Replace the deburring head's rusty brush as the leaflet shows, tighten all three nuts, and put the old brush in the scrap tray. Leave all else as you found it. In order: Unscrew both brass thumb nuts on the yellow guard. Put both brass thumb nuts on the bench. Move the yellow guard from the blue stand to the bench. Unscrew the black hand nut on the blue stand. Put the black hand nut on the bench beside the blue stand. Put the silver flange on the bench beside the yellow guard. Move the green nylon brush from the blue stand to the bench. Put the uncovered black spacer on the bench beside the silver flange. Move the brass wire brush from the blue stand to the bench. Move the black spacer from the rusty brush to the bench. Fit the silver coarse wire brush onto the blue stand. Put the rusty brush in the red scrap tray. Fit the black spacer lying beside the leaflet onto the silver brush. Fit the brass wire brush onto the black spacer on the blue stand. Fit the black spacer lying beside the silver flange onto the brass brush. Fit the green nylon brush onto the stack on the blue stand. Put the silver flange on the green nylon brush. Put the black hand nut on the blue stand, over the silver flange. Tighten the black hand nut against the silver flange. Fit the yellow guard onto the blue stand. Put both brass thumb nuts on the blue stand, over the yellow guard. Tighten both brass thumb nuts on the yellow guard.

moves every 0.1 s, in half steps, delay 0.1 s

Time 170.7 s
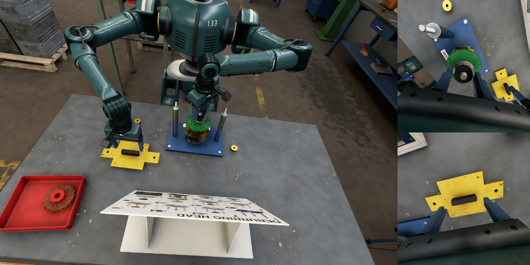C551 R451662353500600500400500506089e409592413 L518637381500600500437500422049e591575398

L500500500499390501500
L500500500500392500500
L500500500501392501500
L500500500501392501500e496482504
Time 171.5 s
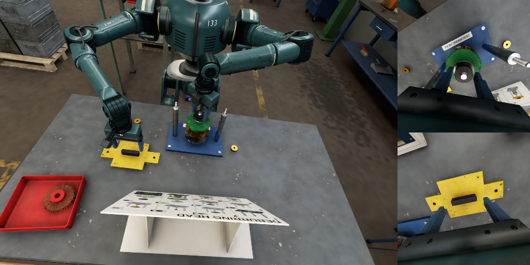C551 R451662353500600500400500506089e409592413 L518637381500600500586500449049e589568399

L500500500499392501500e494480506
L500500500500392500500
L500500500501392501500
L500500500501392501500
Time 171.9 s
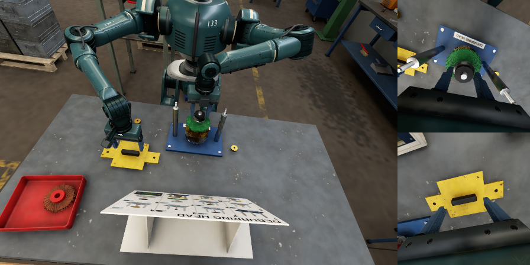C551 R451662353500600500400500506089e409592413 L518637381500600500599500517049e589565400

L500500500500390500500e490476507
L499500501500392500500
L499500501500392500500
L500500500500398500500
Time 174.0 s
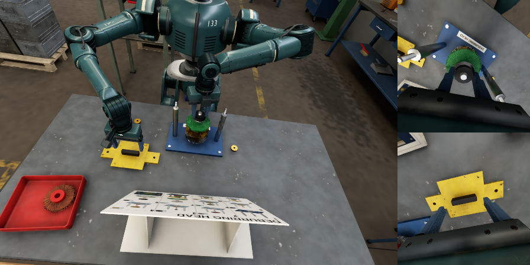C551 R451662353500600500400500506089e409592413 L518638381500600500599500514041e589565400

L500498500499608499500e501512496
L500498500499608499500
L500498500499608499500
L500498500500610497500
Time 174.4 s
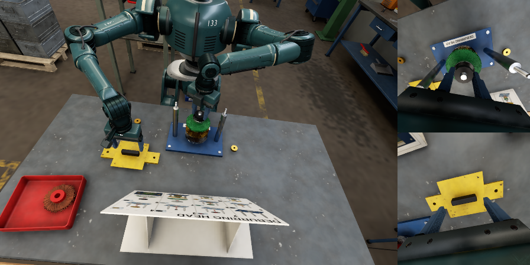C551 R451662353500600500400500506089e409592413 L518638381499600500579500438041e590568399

L500498500500610497500e500510497
L500498500499608499500
L500498500499608499500
L500498500499608499500
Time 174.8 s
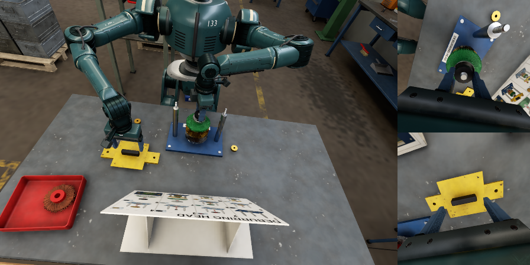C551 R451662353500600500400500506089e409592413 L518638381500600500510500400041e590572399

L500498500500608500500e501508499
L500498500499610501500
L500498500499610501500
L500498500499610499500
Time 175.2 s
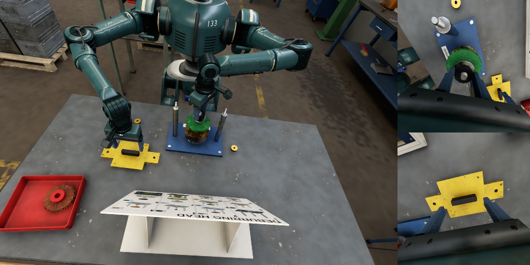C551 R451662353500600500400500506089e409592413 L518638381500600500435500424041e591574398

L500498500499608499500
L500498500500608500500e501506499
L500498500500610500500
L500498500500610500500
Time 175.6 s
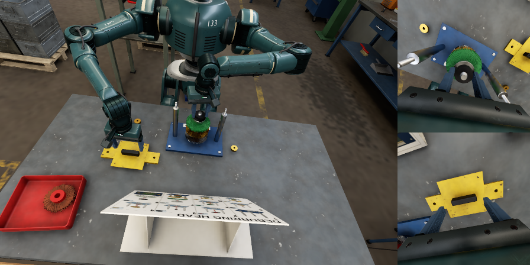C551 R451662353500600500400500506089e409592413 L518638381500600500400500495041e591577398

L500498500500608500500
L500498500500600500510
L500498500500564500508
L500500500
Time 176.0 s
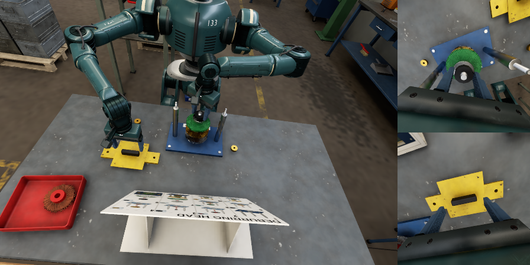C551 R451662353500600500400500506089e409592413 L518637381500600500425500566049e591580397

hold
L500502500500492500500
L500500500500456500500e499490501
L500500500500416500500
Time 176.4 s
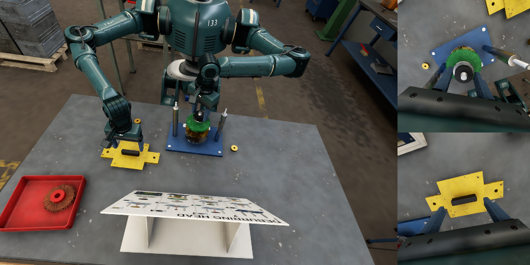C551 R451662353500600500400500506089e409592413 L518638381500600500422500563049e591580397

L500500500500396500500
L500500500500390500500
L500500500500392500500e500484503
L500500500501392501500
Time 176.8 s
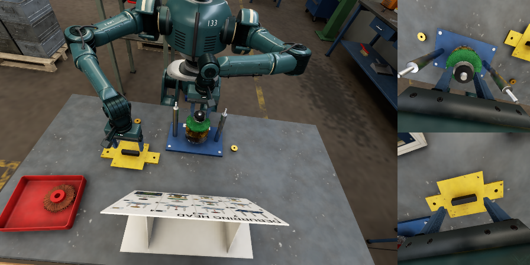C551 R451662353500600500400500506089e409592413 L518638381500600500400500491049e591578397

L500500500501390501500
L500500500500390500500
L500500500500392500500
L499500501500392500500e499480504
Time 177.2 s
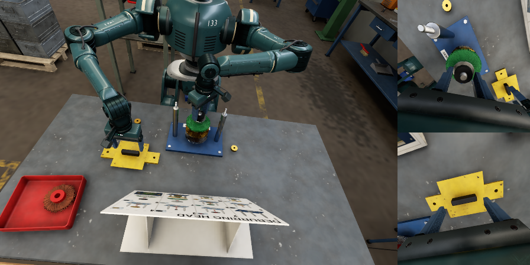C551 R451662353500600500400500506089e409592413 L518638381500600500446500416049e591575398

L500500500499392501500
L500498500499390501500
L500500500501392501500
L500500500501392501500
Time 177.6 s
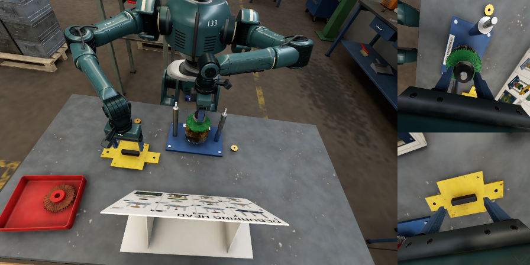C551 R451662353500600500400500506089e409592413 L518638381500600500523500403049e590572399

L500500500500392500500
L500500500500392500500e496480504
L500500500500392500500
L500500500500392500500
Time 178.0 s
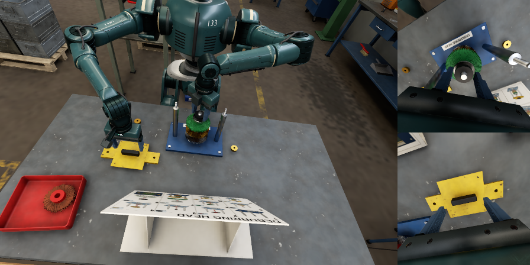C551 R451662353500600500400500506089e409592413 L518638381500600500586500449049e589568399

L500500500500392500500
L500500500500392500500e494480506
L500500500500392500500
L500498500499392501500
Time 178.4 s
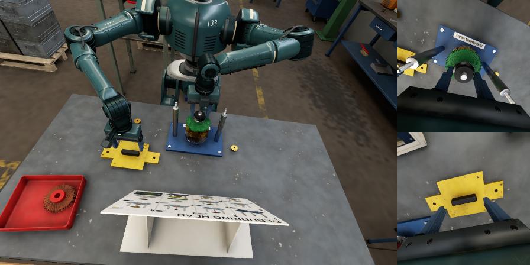C551 R451662353500600500400500506089e409592413 L518638381500600500599500517049e589566400

L500500500501390501500
L500500500501392501500e490476507
L500500500500392500500
L499498501500400500500
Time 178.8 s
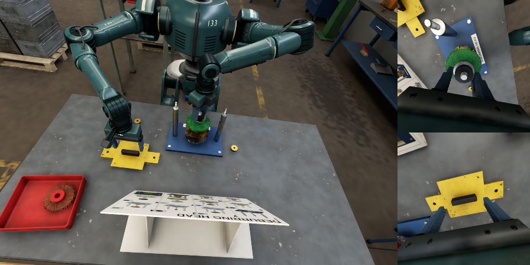C551 R451662353500600500400500506089e409592413 L518638381500600500548500588049e587560402

L500500500500436500500
L501500499500476500500
hold
L500500500500500500480
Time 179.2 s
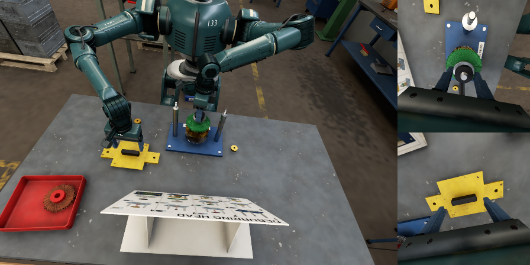C551 R451662353500600500400500506089e409592413 L518638381500600500521500598049e586558402

hold
hold
hold
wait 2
R500518500 L500500500500546500500
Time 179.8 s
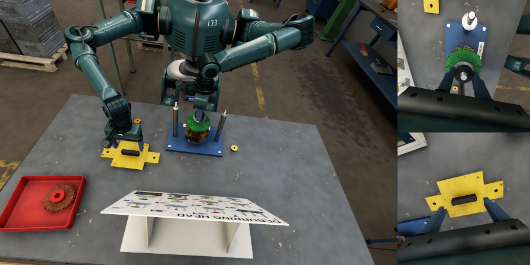C551 R451662353500600500400500506089e409592413 L518638381500600500521500598041e586558402

R499534501 L500500500500594500500
R499544501 L500500500500612500500
R499542501 L500500500500612500500
R500534500 L499500499500612500500
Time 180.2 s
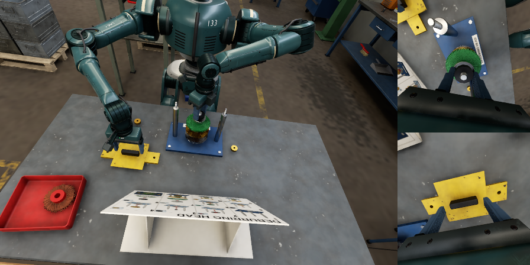C551 R451669353500600500400500506089e410596413 L518638381500600500575500566040e588563401

R500522500500502500468 L499500499499612499500e504514496
L500500500499612499500
R500504500500500500500 L500500500499612499500
L500500500500612500500
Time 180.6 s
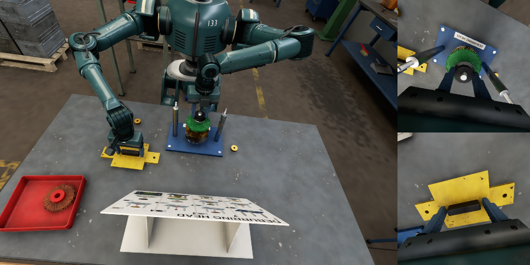C551 R451673354500600500400500507075e410597413 L518638381500600500599500488040e589567400

L499500499499612499500
L499500499499612499500e503512497
L500500500500612500500
L500500500500612500500
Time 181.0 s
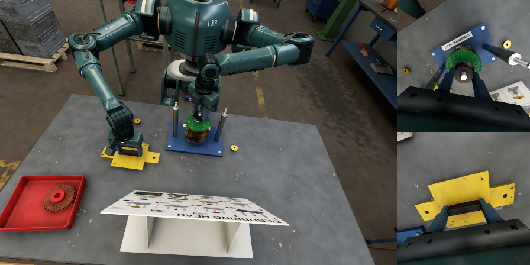C551 R451673353500600500400500507069e410597413 L518638381500600500566500425040e590570399

L500500500499614499500
L500500500499612499500e500510497
L500500500499612499500
L500500500500614500500
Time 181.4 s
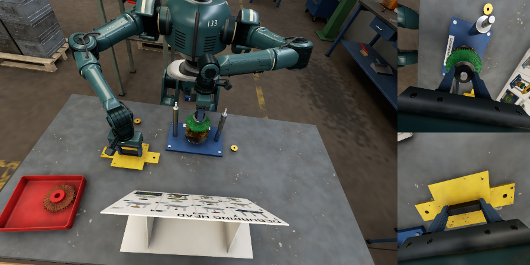C551 R451673353500600500400500507069e410597413 L518638381500600500490500401040e590573398

L500500500500612500500
L500500500500612500500e501508499
L500500500500612500500
L500500500499612499500
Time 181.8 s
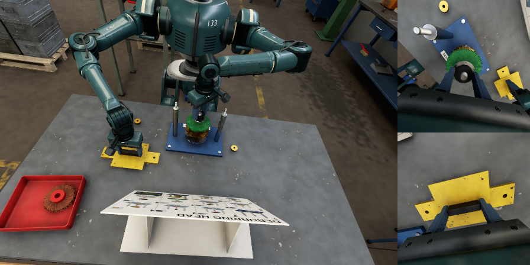C551 R451673353500600500400500507069e410597413 L518638381500600500419500441040e591576398

L500500500499612499500
L500500500500612500500
L500500500500614500500e499508499
L500500500499614499500
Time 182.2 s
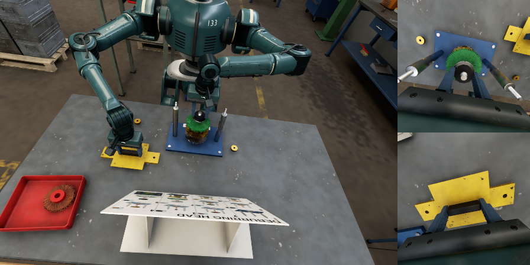C551 R451673353500600500400500506069e410597413 L518638381500600500405500530040e591579397

L500500500499606499500
L501498499499568499500
hold
hold
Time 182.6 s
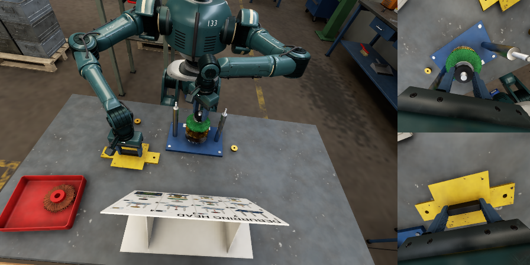C551 R451673353500600500400500506069e410597413 L518638381500600500437500578041e591580397

L500500500
L500500500500506500518
L500498500
hold
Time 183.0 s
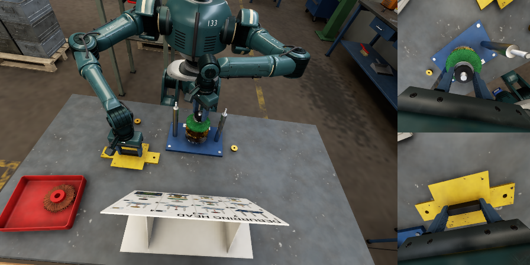C551 R451673353500600500400500506069e410597413 L518638381500600500439500579052e591580397

L500498500
hold
hold
hold
R499488499 L500484500
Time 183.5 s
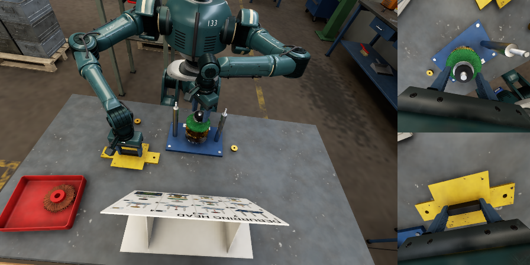C551 R451673353500600500400500506069e410597413 L518638381500600500440500580059e591580397

R501472499 L501464499500494500490
R510446496 L507446490500472500500
R520422494 L517438480500446500500e507464510
R531408492 L536448462500424500500e515468513
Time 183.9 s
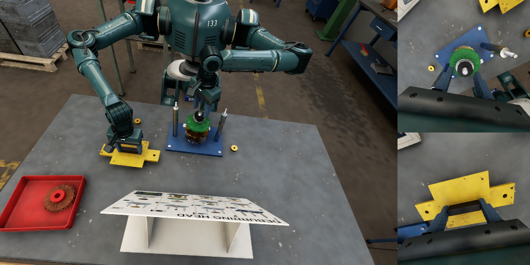C551 R452666353500600500400500507069e410595413 L519629379500600500429500570049e592577398

R538404490 L551468447500412500500e523478514
R545404489 L565494447500404500500e537494517
R547406490 L570518456500402500500e544504519
R551406495 L569536468500400500500
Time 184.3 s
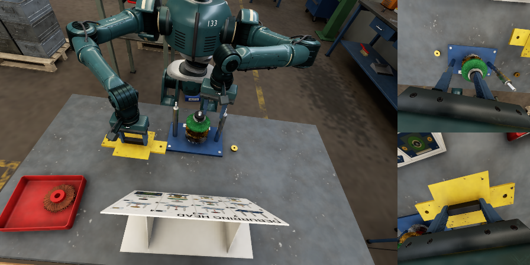C551 R461646351500600500400500507069e414586410 L531624369500600500401500512049e597572401

R554406497 L568546478500400500500
R557410500 L564554490500400500500
R561414505 L561560499500400500500
R564418510 L557564506499398501500e544522524
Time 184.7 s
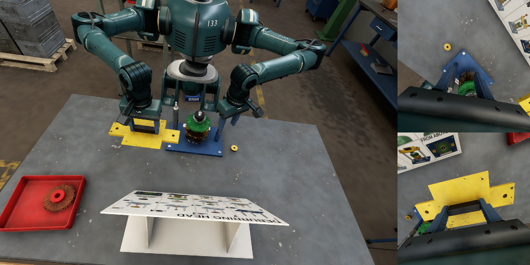C551 R474624351500600500400500507069e425575407 L546636365500600500425500434049e609578406

R569422516500498500500 L554566509499398501500e538516524
R575430524e552458496 L549570513500400500500e534522523
R579442531e550464499 L547574516500402500500
R580460541e544472499 L541580519500404500500
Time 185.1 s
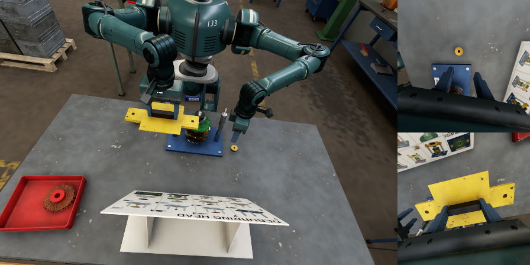C551 R490610355500600500400500506069e436567406 L557652368500600500489500401049e617582411

R583478553 L534582517500408500500
R577498561 L521568513500430500500
R573514568 L511550509500452500500
R568528568 L506526503499476501500
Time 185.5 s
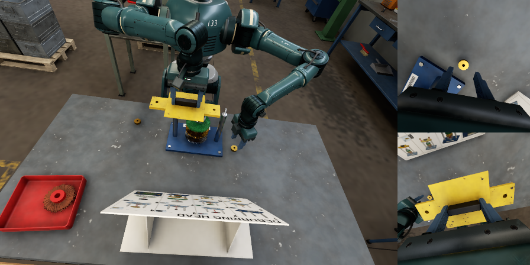C551 R505608366500600500400500506069e441565405 L562665371500600500539500408049e619588413

R560532567
R546528555 L500500500500500500500
R532518538
R515508518
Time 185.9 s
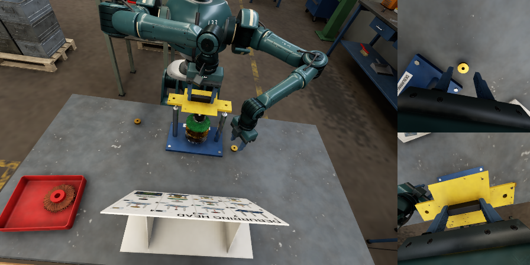C551 R517615379500600500400500506069e446566404 L563667371500600500545500411049e620589413

hold
hold
hold
hold
R500506500
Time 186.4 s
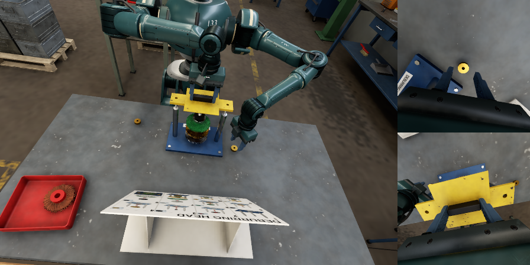C551 R518616380500600500400500506069e447566404 L562667371500600500545500410049e620589413

R499516501
R499520501
R500520500
R500524500
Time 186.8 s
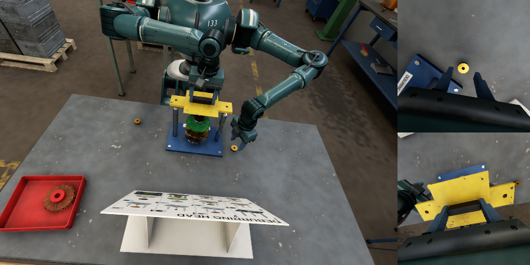C551 R518620380500600500400500506069e446569404 L562667371500600500544500410049e620589413

R500528500
R500526500
R500518503
R500508503
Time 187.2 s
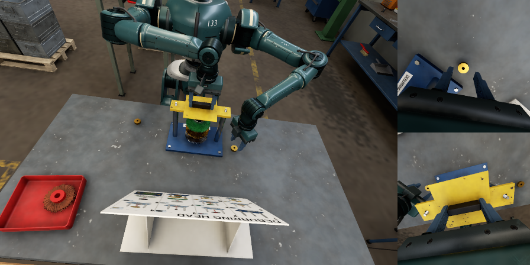C551 R518626380500600500400500506069e446571403 L562667371500600500544500410049e620589413

R500500500
hold
hold
R500502500500500500516
hold
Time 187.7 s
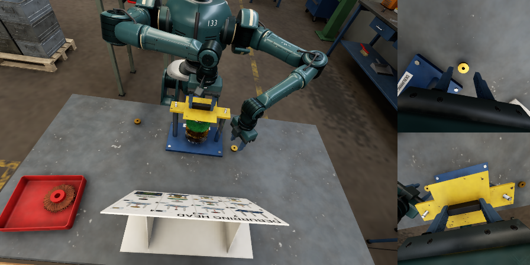C551 R518626380500600500400500506069e446571403 L562667371500600500544500410049e620589413

hold
hold
hold
hold
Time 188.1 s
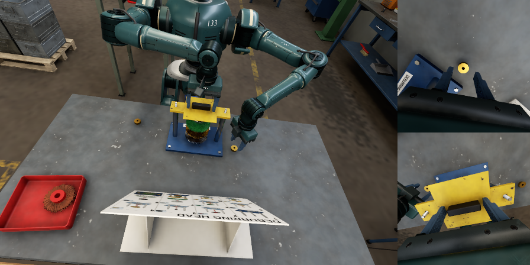C551 R518627380500600500400500506085e446572403 L562667371500600500544500410049e620589413

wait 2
R500474500e503480506
R497450500500500500463
R480440506
R459446513
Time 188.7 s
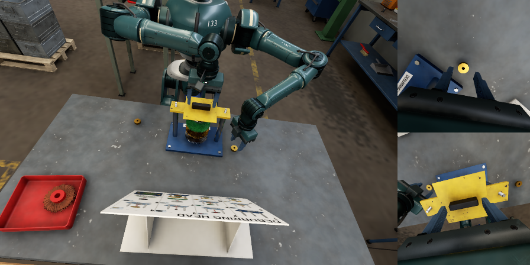C551 R516618381500600500400500506073e445567404 L563667371500600500544500410049e620589413

R432458517
R412474522
R402496526
R402514526
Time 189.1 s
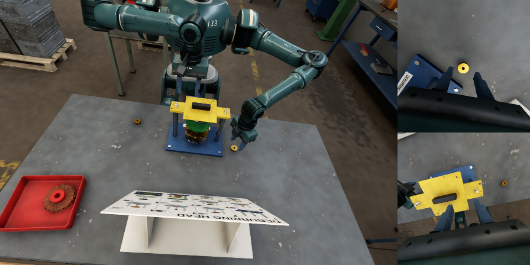C551 R501612385500600500400500506048e433564407 L562667371500600500544500410049e620589413

R405530524e412516534
R409542522e416520538
R414552524
R418560522
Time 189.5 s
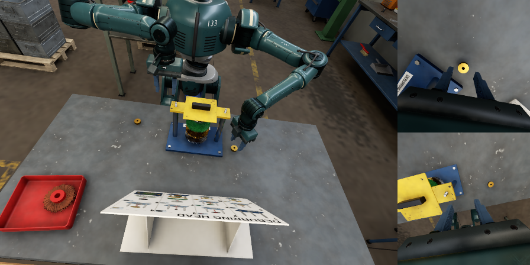C551 R481619390500600500400500506048e413568415 L562667371500600500544500410049e620589413

R422566521
R428572518
R433576518
R438580517499502501500
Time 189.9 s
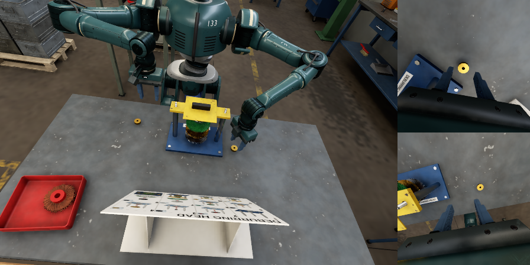C551 R465634394500600500400500506048e398577424 L562667371500600500544500410049e620589413

R442584515e462536541
R449588514e469534537
R456590513e474536531
R465590510e484536521
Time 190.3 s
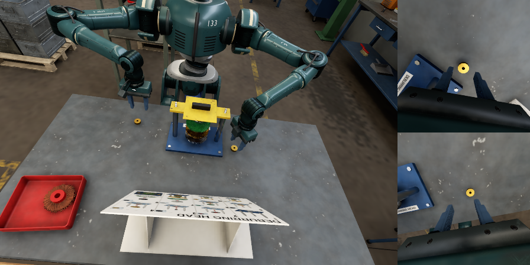C551 R454652398500600500400500507048e389585433 L562667371500600500544500410049e620589413

R476572507
R486552503 L500500500
R494526500
hold
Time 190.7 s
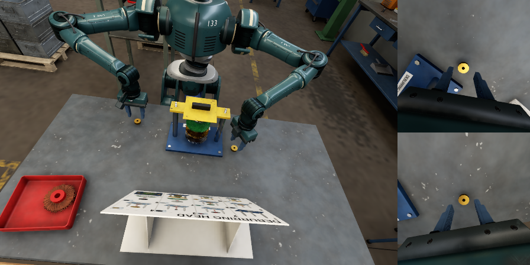C551 R449667399500600500400500507048e387592436 L562667371500600500544500410049e620589413

hold
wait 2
R500514500 L499516501
R501528501 L499532501
R501536501 L500538500
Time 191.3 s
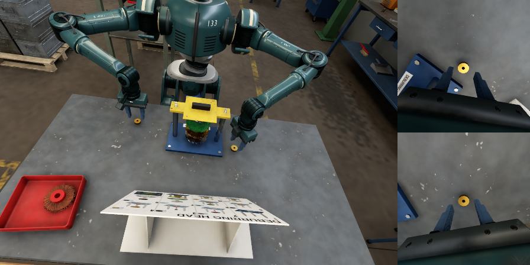C551 R449669399500600500400500507048e387593436 L562670371500600500544500410049e619591413

R500534500 L499534499
R500528500 L499528501
R500518500 L500518500
R500508500 L500510500
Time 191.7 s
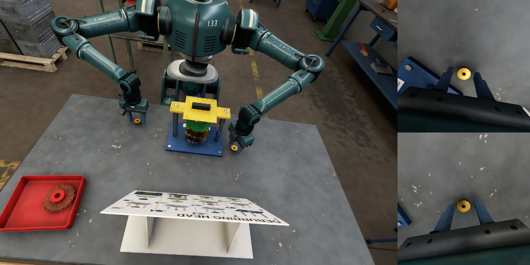C551 R449675399500600500400500507048e388596435 L562676371500600500544500410049e618593412

hold
L500500500
R500500500501500501468 L500498500500500500468
hold
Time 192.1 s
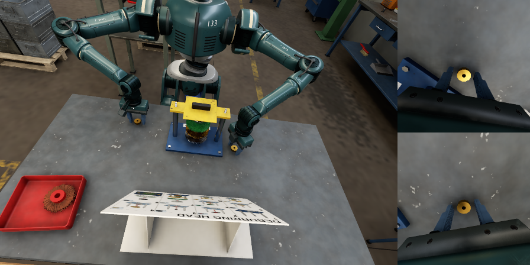C551 R449676399500600500400500507048e388596435 L562677371500600500544500410049e618593412

hold
hold
hold
hold
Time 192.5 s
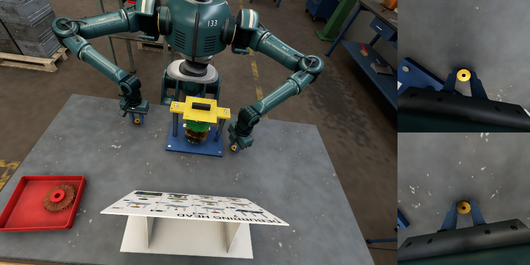C551 R449676399499600500400499507028e388596434 L562677371500600500544500410029e618593412

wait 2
R500488500 L500488500
R501474499 L504474501500494500500
R508450497500496500500 L516454510500472500500
R518428493500490500500e500486497 L531438520500448500500e534470534
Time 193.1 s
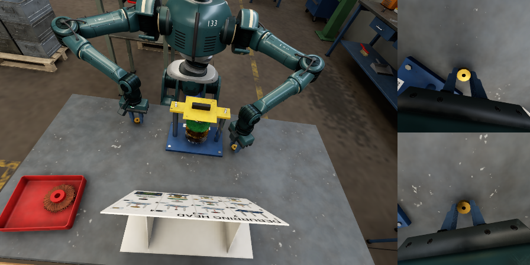C551 R449673399499600500400499507028e388595435 L562674371500600500546500411029e619592412

R531414489500486500500e510458484 L545424531500424500500e548468551
R540410486501484499500 L549418538500408500500e548468560
R545408483500482500500 L539412540500398500500
R550412482500482500500 L522408537501396501500
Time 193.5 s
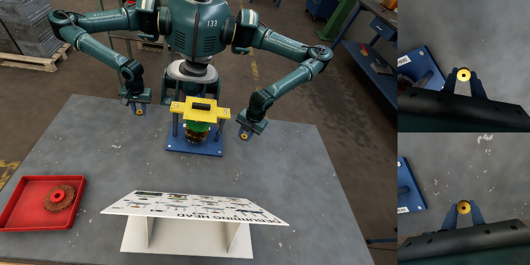C551 R455656397500600500400500497028e390588431 L571659377500600499584500446029e628586422

R554412478500480500500 L498406527501394501500
R557416478501480499500e543456461 L477410520503394500500
R561420476501482499500e548454461 L455414508503394500500
R565424475500482500500 L439418501500394500500
